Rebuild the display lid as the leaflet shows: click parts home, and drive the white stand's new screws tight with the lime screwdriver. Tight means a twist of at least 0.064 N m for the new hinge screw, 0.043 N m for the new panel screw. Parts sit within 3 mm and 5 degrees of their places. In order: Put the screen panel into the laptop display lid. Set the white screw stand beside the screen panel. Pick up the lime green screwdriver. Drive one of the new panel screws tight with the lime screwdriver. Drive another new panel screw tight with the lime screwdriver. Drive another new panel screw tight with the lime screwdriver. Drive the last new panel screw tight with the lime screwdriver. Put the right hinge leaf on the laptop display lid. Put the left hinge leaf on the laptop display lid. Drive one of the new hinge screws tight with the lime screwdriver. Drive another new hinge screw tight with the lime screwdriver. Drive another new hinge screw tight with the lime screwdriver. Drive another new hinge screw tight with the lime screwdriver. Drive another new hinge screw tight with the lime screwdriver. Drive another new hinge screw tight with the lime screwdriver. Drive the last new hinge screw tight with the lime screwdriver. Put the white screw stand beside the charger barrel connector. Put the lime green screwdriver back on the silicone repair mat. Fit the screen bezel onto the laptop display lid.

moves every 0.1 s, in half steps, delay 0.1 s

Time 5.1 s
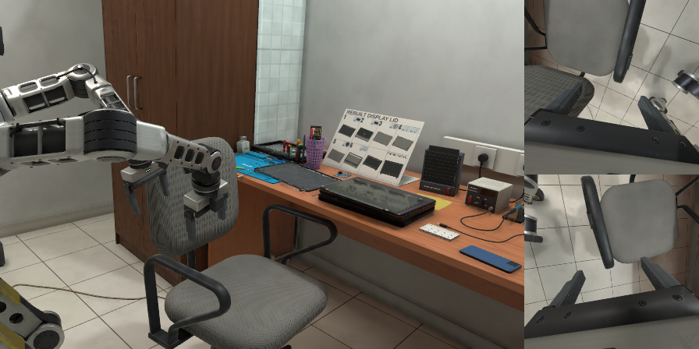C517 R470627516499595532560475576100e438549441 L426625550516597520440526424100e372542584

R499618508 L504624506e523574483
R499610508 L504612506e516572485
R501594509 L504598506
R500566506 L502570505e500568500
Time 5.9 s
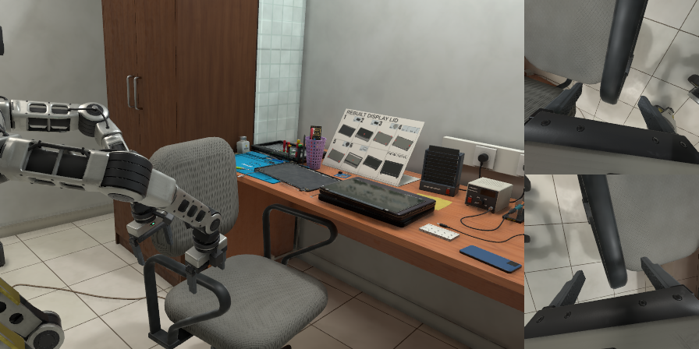C517 R470659518499594533560474576100e439566450 L427659552516597520440526424100e375564581

hold
hold
R500518506 L499518497
R500538513 L498538495e498538495
R497560520 L494562494e494560494
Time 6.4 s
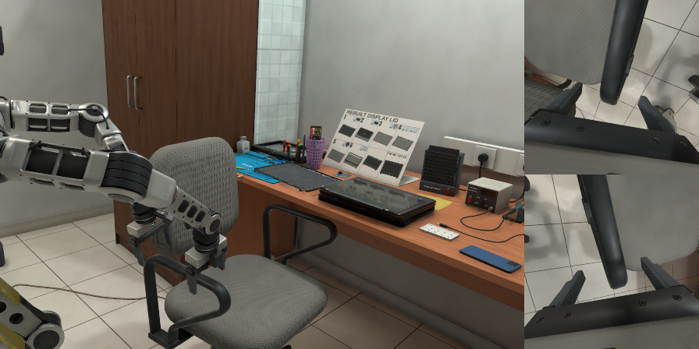C517 R470662519499595533560474576100e439569452 L427661551516597520440526424100e375568580

R498570523 L495572496
R497564520 L499564497
R499544515 L504544501
R500526511 L502528505e491532497
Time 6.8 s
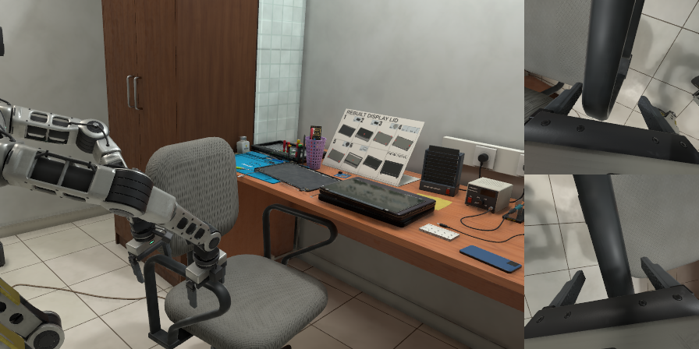C517 R469675523499595533560475576100e436580460 L427675551516597520440526424100e374579577

R500516506 L501516503e491526501
R501508503 L501508503e496514501
hold
hold
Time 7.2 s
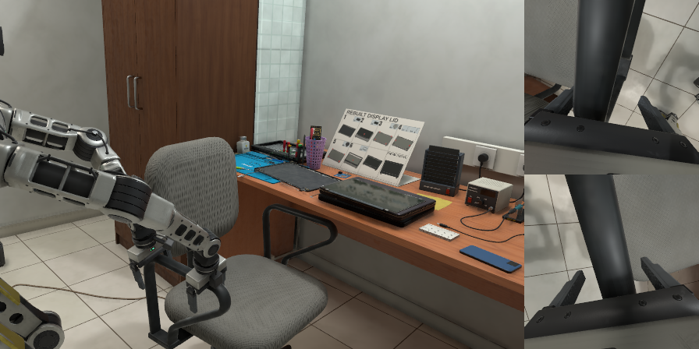C517 R469678525499595533560474576100e435582461 L427678551516597520440526424100e373582577

hold
R500498500500500500460 L500500500500500500460
R500500500500500500460 L500500500500500500460
R501500498500500500460 L497500497500500500460
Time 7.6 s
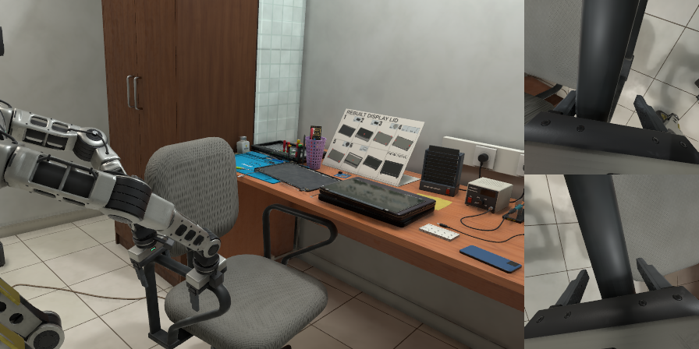C517 R469678525499595533560474576059e435582461 L429677553516596521441527424062e373582577

R500500500500500500460 L487506483499502502460
R500500500500500500460 L485510484499502502460
R504498506503502499490 L486512486499504502490
R504498506503502499490 L488512487499504502490
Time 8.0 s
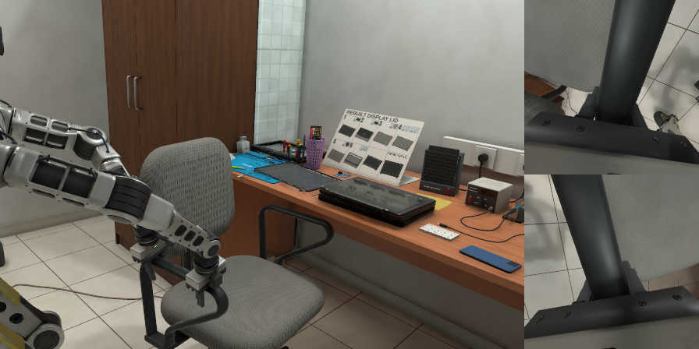C517 R469678524498595532559475577038e435582461 L429677553517596521442526423040e373581577

R504498506501502498490 L488512487499504502490
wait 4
B499500504
B496500517
L484512490 B492500535
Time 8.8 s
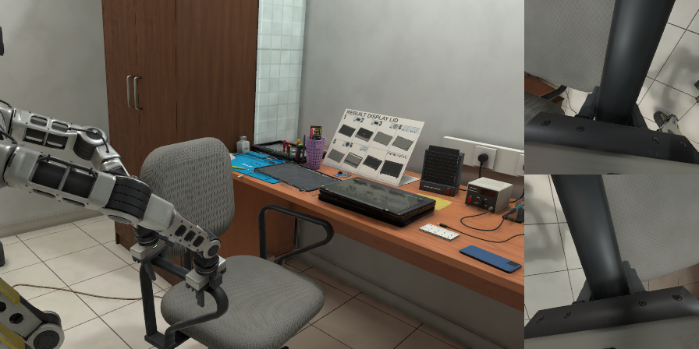C517 R468678524498595532559475577038e436581461 L428677553517596520442526423040e371582577

R503498522 B488500552
L472512490 B486500562
R503498533 B485499565
B486499561
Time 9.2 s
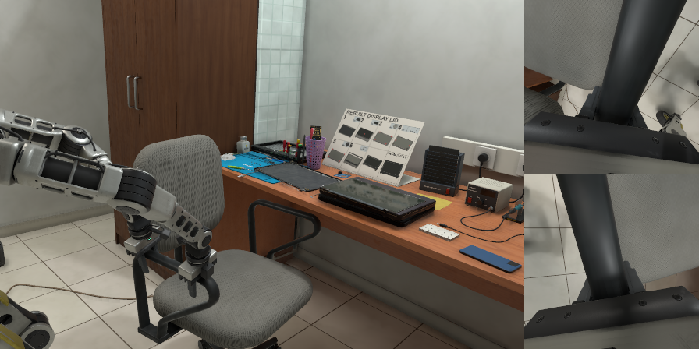C517 R457678542494595531549475584038e435581478 L414676567512597523453526415039e351582581

B489499551
B492500536
R507498505 B496500517
L501512492
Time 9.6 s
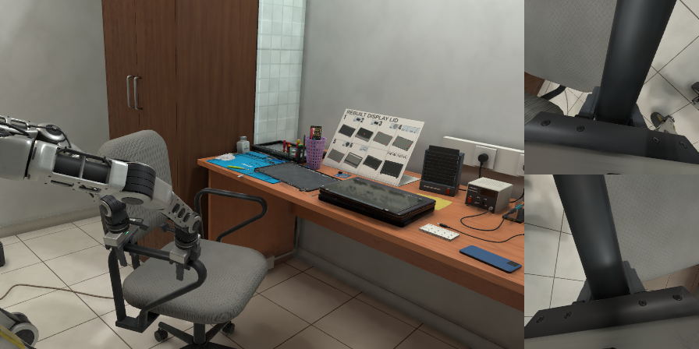C517 R444678560488595529529475592038e431582490 L397677574510597524472526408039e337581582

R510498497 L503512491502514505500
hold
hold
hold
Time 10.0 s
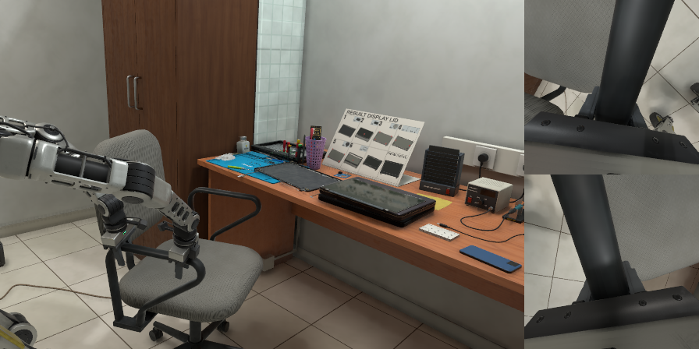C517 R445678560489595529529475592038e431582490 L397677573510597524472526408040e337581582

R507498498 L502512494
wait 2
R500502500500500500500 L500500500500500500500 B500500501
B499500507
B497500517
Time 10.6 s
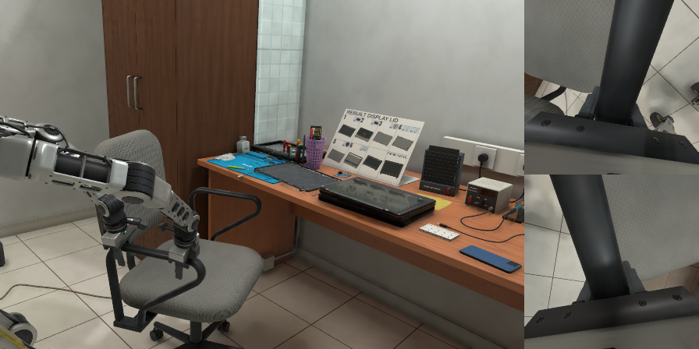C517 R445678560489595530529475592038e432582490 L397677573510597524472526408039e337581582

B494500528
R495502513 B492500538
B491500547
R491500520 L485502484 B489500555
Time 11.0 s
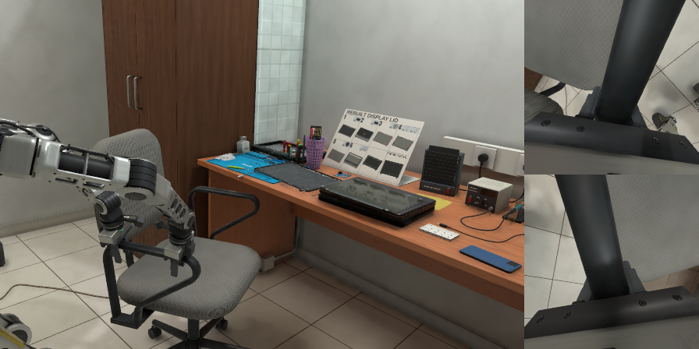C517 R437678567487595529526475593038e430581498 L389676580508596526478527406039e326582580

L484502479 B487500562
B486500568
B485499573
R493500512 L494502483 B484499576
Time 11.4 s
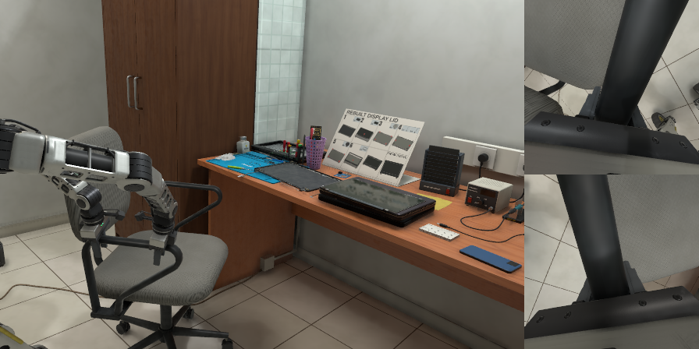C517 R415678585481595525504475597038e421582516 L365676587502596526499526404038e302582576

B484499579
B484498580
B484498580
B484499578
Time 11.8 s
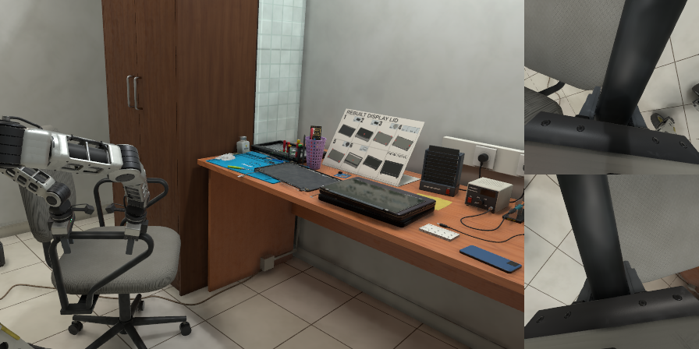C517 R385678600476595520481475595038e407582535 L336676590496596526523526406038e277582564

B485499576
B485499572
B486499566
B488499559
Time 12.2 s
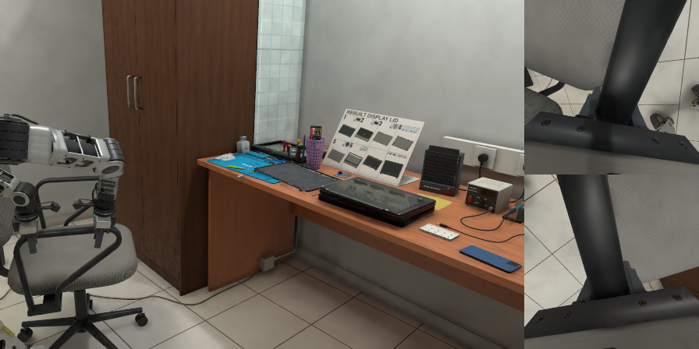C517 R354678606472595514459475588038e390582547 L309676586490596525544526414038e258581548

B490499551
R499500504 B492500542
L508502490 B493500533
B495500524
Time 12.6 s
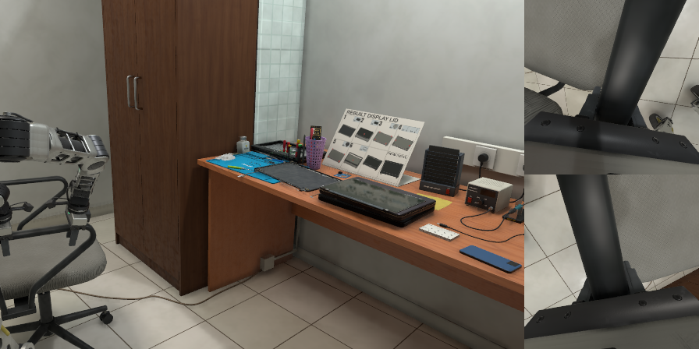C517 R334678607470595510446475580038e379582553 L292676579487596523557526422039e248581536

L508502490 B497500514
R497500503 L508502490
hold
hold
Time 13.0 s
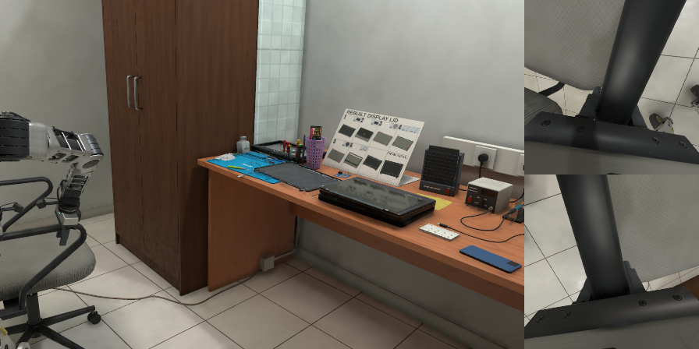C517 R329678607470595509443475579038e377582554 L288676578486597522559526424039e246582534

R497500503
hold
hold
R500500500500500500500 L500500500500500500500
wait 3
R500500500500500500540 L500500500500500500540
R500500500500500500540 L500500500500500500540
R500500500500500500540 L500500500500500500540
R501500498500500500515 L500500500500500500515
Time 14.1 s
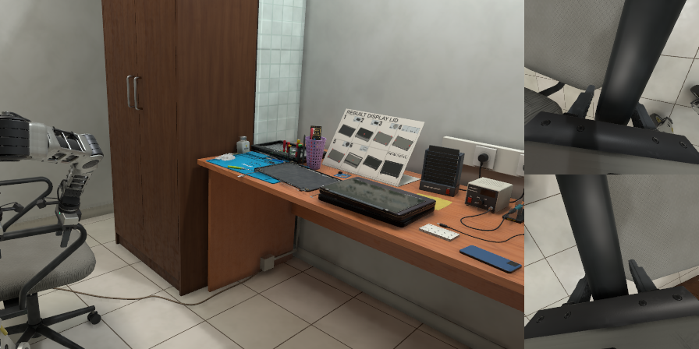C517 R329678607470595509443475579083e377582554 L288676578486597522559526424084e246582534

hold
hold
R500500500 L501500498
R499496502 L505496493500504500500
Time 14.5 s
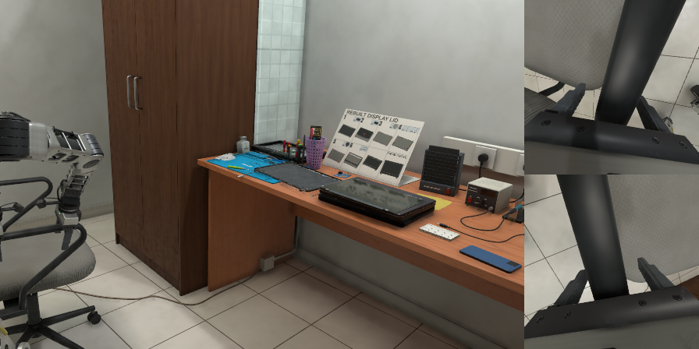C517 R329678607470595509443475579089e377582554 L289676578486597522559526424089e246582534

R501488503 L508486490499506502500
R509466499 L509466488
R519442494 L510442484
R528414493 L511414481
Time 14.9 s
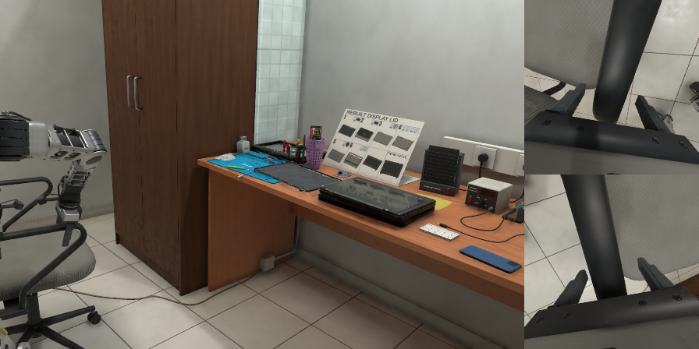C517 R331671606470595509443475579089e382576555 L290669575486596522557526422089e244577535

R533400491 L515398476e478432509
R533398491 L515396476e485428507
R527412491 L514410479e490436505
R519438494 L509436486498500499500e493460502
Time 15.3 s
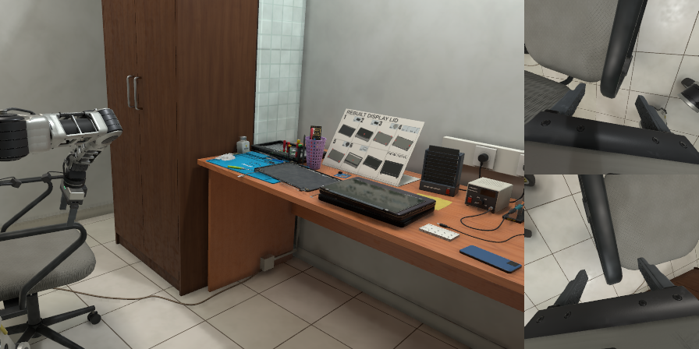C517 R338650604470595509444474578089e394560553 L294648570486596523557527422089e240562537

R512464496 L505462491
R504482499 L501484496
L501498498
hold
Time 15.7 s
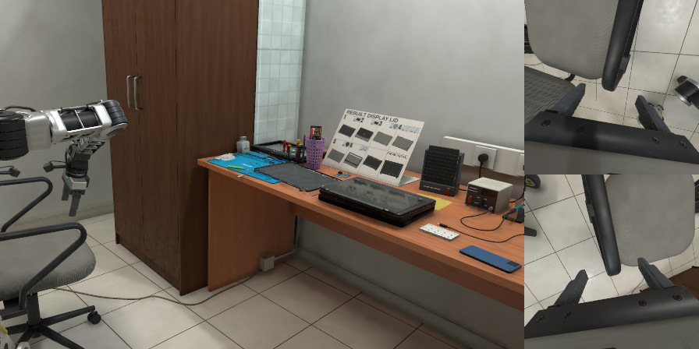C517 R339645604470595509443475579089e397557552 L294643569486597522557526422089e239559536

hold
R500484500500500500520 L500482500500500500520
R501464498 L496460499
R504438489501496498500 L484434490499494497500
R505422474501492496500 L468420478498490495500
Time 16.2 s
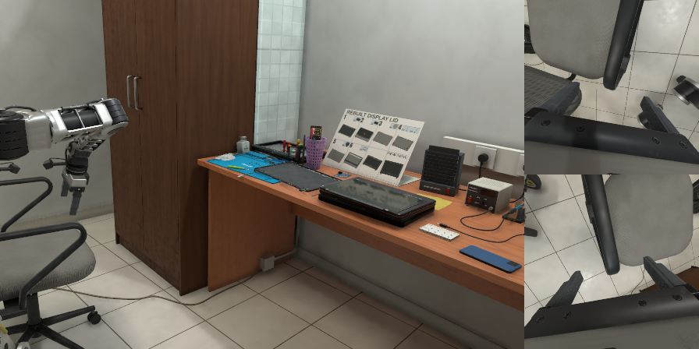C517 R340640604470595509443475578109e399553550 L294637568487597522557526422109e236555536

R511416453502484490500 L442418462496482492500e425444471
R516424431501478485500 L421428448493476491500
R520428420502474484500e546464461 L413434441491472490500
R522430416502472484500 L411436440491472488500
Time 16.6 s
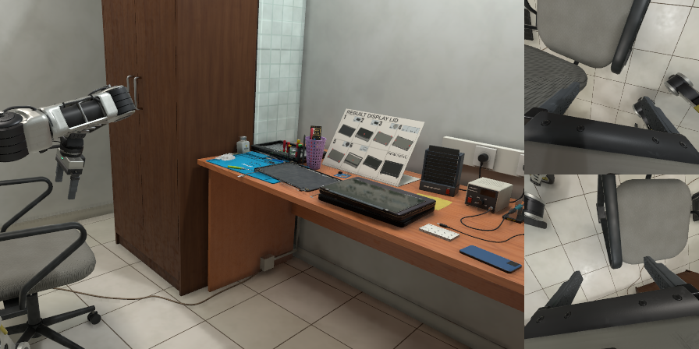C517 R342623592477597507432478570109e408543543 L280620559490598517569519431109e217544527

R522430416500472483500 L409436439491472490500
R520430416500472483500 L407436439491470490500
R522430416497472484500 L407436439490470492500
R522430416497472484500 L409436439488472491500
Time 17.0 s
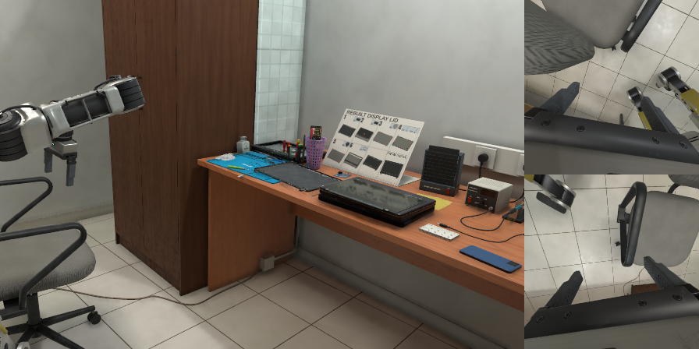C517 R347607574487599505417487554109e415537535 L261606546495599510584510447109e197540508

R519432418497472484500e518472468 L411438440488472493500
R519436424495474485500e512474472 L416442444489472494500
R515450442495480490500e508482479 L437456458491480495500
R509470463496486492500 L461472473494488498500
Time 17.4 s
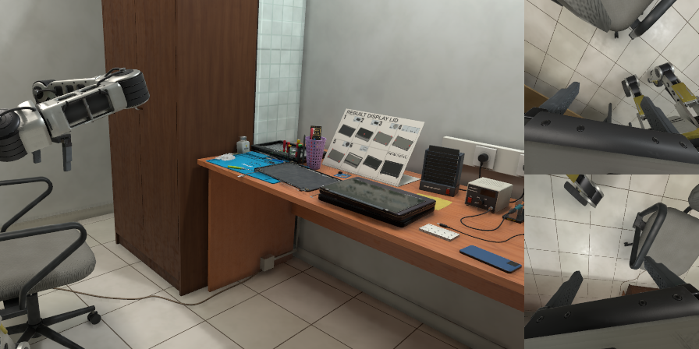C517 R351593557497600502407497537109e419533528 L242593534500600503593501464109e185541487

R504486482 L481486487496494501500
hold
hold
hold
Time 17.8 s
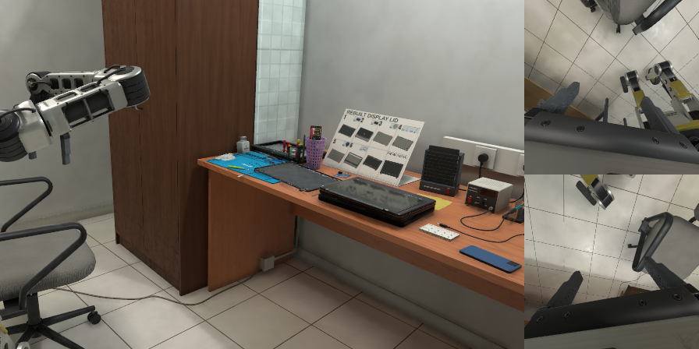C517 R352590554500600501405499533109e419532528 L239590532500600500594500467109e185541484

hold
L501502496500486500500
L505504493500470500500
L511508487500450500500
